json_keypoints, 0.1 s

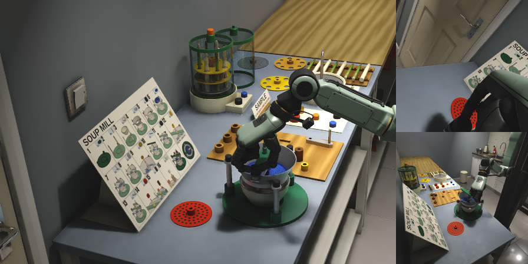R 527 232 167, 2 2 -100, 80 59 3, 9, tips 21 36 128, 24 76 131, 8 53 77, -14 50 69. Base. Camera -66 1457 1059, 46 -74 -49, -87 -50 -6
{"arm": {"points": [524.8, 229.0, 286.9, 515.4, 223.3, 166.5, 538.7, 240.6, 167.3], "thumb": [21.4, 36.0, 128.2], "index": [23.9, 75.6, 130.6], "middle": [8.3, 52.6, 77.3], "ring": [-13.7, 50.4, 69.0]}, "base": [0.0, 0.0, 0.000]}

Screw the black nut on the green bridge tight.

{"arm": {"points": [523.4, 229.5, 286.8, 516.9, 226.9, 166.6, 535.3, 234.7, 167.1], "thumb": [23.2, 46.1, 124.2], "index": [25.6, 65.1, 126.2], "middle": [8.3, 53.6, 75.3], "ring": [-13.7, 51.4, 67.0]}, "base": [-0.1, 0.0, 0.000]}
